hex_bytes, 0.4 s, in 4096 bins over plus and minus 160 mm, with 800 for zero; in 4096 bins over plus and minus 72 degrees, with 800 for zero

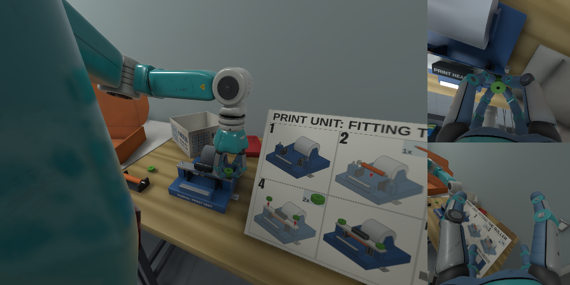R 385 -89 -18, -21 7 97, 92 36 18, 126, tips 0 -73 123, 72 0 123, 0 72 123, -72 0 123. L 40 244 306, 0 100 0, 74 0 67, 19, tips 0 15 121, 16 0 121, 0 -17 122, -16 0 122. Base. Head 54 27. Camera 333, 0 46 89, 100 0 0

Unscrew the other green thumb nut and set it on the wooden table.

8008008008008008000008008008008008008008008008008008008008048067EF7FE80533FF748007E27E97E48007DE80081D7DE8188007DE800800800800800
